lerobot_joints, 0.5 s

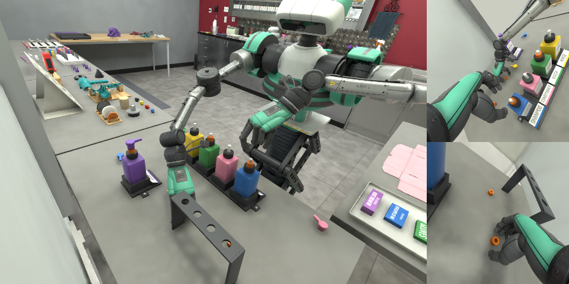R joints 78 8 -92 40 111 -46 -51, 618 20 19, 0 0 -100, 35 94 1, 43, tips 15 17 124, 24 75 125, 6 75 126, -10 40 66, -22 39 60. L joints 115 63 -105 130 74 -57 43, 435 117 231, 0 0 -100, -86 51 0, 44, tips 16 -17 124, 24 -76 126, 6 -76 125, -10 -40 66, -21 -39 60. Torso joints 269. Base. Camera 901 392 561, -61 -59 -53, -73 68 8
{"right_j1.pos": 77.9, "right_j2.pos": 8.1, "right_j3.pos": -92.0, "right_j4.pos": 40.3, "right_j5.pos": 111.2, "right_j6.pos": -46.0, "right_j7.pos": -51.1, "right_grip.pos": 45, "right_thumb_x.pos": 14.7, "right_thumb_y.pos": 17.3, "right_thumb_z.pos": 124.4, "right_index_x.pos": 24.0, "right_index_y.pos": 75.3, "right_index_z.pos": 125.0, "right_middle_x.pos": 5.8, "right_middle_y.pos": 75.4, "right_middle_z.pos": 126.0, "right_ring_x.pos": -9.9, "right_ring_y.pos": 40.2, "right_ring_z.pos": 65.9, "right_little_x.pos": -21.7, "right_little_y.pos": 38.7, "right_little_z.pos": 59.6, "left_j1.pos": 114.8, "left_j2.pos": 63.2, "left_j3.pos": -105.0, "left_j4.pos": 129.9, "left_j5.pos": 73.8, "left_j6.pos": -56.7, "left_j7.pos": 42.7, "left_grip.pos": 45, "left_thumb_x.pos": 15.6, "left_thumb_y.pos": -17.4, "left_thumb_z.pos": 124.5, "left_index_x.pos": 24.2, "left_index_y.pos": -76.2, "left_index_z.pos": 125.7, "left_middle_x.pos": 6.4, "left_middle_y.pos": -75.7, "left_middle_z.pos": 125.4, "left_ring_x.pos": -9.7, "left_ring_y.pos": -40.4, "left_ring_z.pos": 65.9, "left_little_x.pos": -21.5, "left_little_y.pos": -38.8, "left_little_z.pos": 59.6, "t1.pos": 269.1, "forward.pos": 0.0, "left.pos": 0.0, "turn_left.pos": 0.0}

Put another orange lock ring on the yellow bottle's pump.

{"right_j1.pos": 77.8, "right_j2.pos": 8.2, "right_j3.pos": -91.9, "right_j4.pos": 40.2, "right_j5.pos": 111.2, "right_j6.pos": -46.0, "right_j7.pos": -51.3, "right_grip.pos": 33, "right_thumb_x.pos": 14.8, "right_thumb_y.pos": 23.7, "right_thumb_z.pos": 124.4, "right_index_x.pos": 24.0, "right_index_y.pos": 70.4, "right_index_z.pos": 125.0, "right_middle_x.pos": 6.2, "right_middle_y.pos": 69.1, "right_middle_z.pos": 125.1, "right_ring_x.pos": -9.9, "right_ring_y.pos": 40.6, "right_ring_z.pos": 66.3, "right_little_x.pos": -21.5, "right_little_y.pos": 38.7, "right_little_z.pos": 59.7, "left_j1.pos": 114.8, "left_j2.pos": 63.2, "left_j3.pos": -105.0, "left_j4.pos": 129.9, "left_j5.pos": 73.8, "left_j6.pos": -56.7, "left_j7.pos": 42.7, "left_grip.pos": 45, "left_thumb_x.pos": 15.4, "left_thumb_y.pos": -17.5, "left_thumb_z.pos": 124.5, "left_index_x.pos": 24.2, "left_index_y.pos": -76.8, "left_index_z.pos": 125.7, "left_middle_x.pos": 6.3, "left_middle_y.pos": -76.0, "left_middle_z.pos": 125.5, "left_ring_x.pos": -9.8, "left_ring_y.pos": -40.4, "left_ring_z.pos": 66.0, "left_little_x.pos": -21.3, "left_little_y.pos": -38.8, "left_little_z.pos": 59.7, "t1.pos": 269.1, "forward.pos": -0.1, "left.pos": -0.1, "turn_left.pos": 0.0}
